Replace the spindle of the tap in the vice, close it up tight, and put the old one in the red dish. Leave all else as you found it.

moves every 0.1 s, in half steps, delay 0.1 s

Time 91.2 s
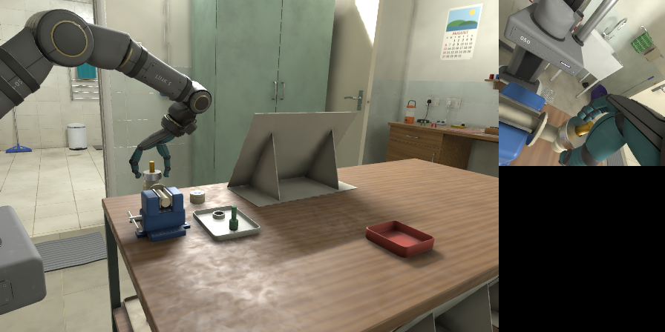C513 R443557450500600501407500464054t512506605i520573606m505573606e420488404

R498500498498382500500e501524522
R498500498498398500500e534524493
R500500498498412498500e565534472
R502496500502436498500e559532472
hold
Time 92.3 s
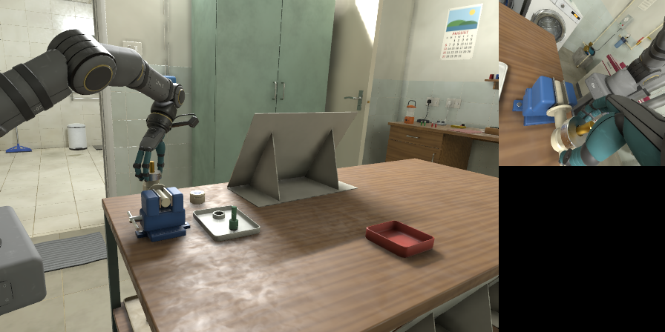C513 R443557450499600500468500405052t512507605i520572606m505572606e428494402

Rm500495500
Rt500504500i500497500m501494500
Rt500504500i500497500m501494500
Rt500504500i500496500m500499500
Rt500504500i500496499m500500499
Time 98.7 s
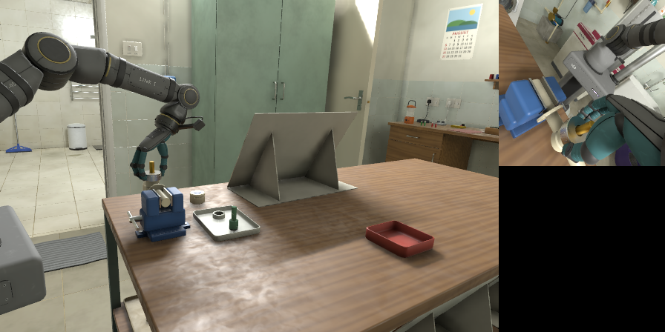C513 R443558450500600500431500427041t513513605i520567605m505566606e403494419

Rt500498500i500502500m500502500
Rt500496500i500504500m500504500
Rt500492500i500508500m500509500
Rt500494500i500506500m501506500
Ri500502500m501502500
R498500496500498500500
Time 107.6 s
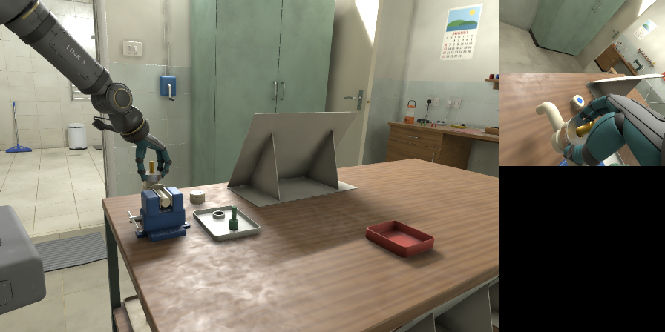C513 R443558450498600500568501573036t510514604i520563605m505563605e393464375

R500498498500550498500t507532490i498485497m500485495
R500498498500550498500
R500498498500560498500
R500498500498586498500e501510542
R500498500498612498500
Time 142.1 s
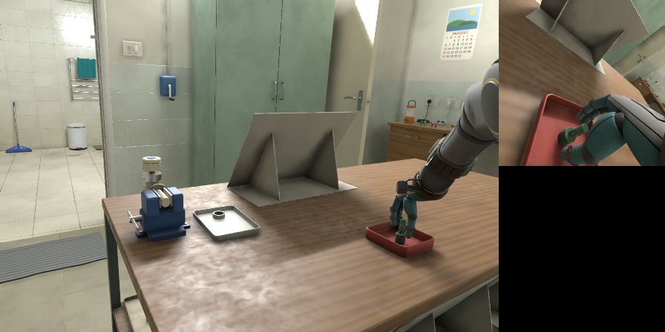C513 R591576425500600500502500600044t513510605i520568605m506568605e570500330

R500490500
R500480500
R502458500
R502436500
R500410496
R498396488
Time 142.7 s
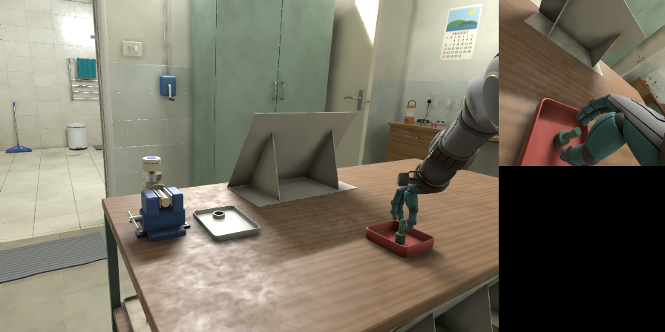C513 R592569425500600500502500600045t513510605i520568605m506568605e570496329

R495392468
R493400446
R490416428
R490432420e478426427
R490452430
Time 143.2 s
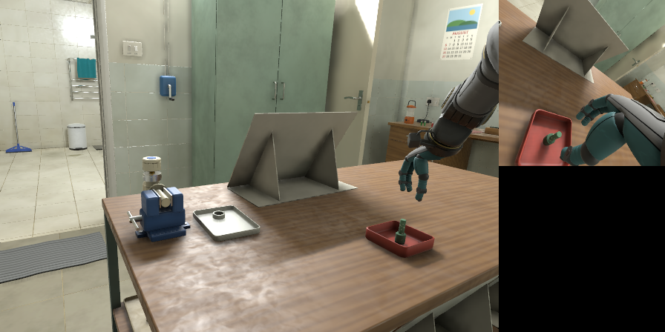C513 R590548415500600501502499600045t513510605i520568605m506568605e566482317

R493468446
R497484468
hold
hold
hold
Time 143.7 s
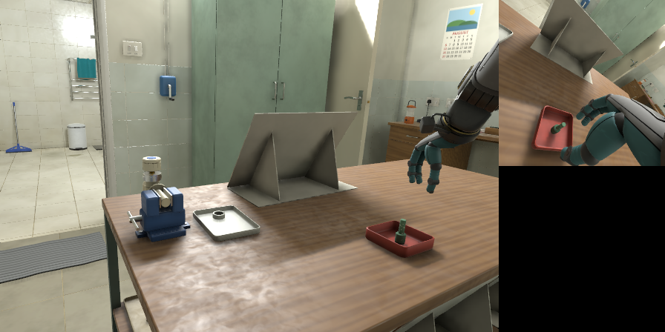C513 R589544408500600500502500600045t513510605i520568605m506568605e565476311

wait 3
R498498502
hold
hold
R500500502
hold
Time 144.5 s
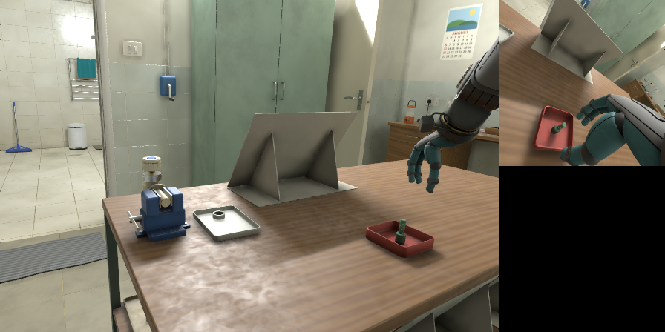C513 R588544408500600500502500600045t513510605i520568605m506568605e565477311

hold
hold
hold
hold
hold
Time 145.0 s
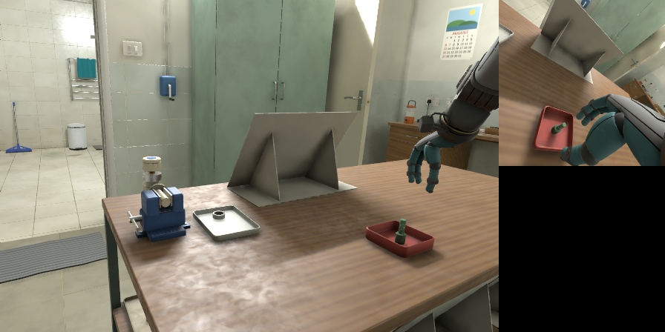C513 R588544408500600500502500600045t513510605i520568605m506568605e565477311

done
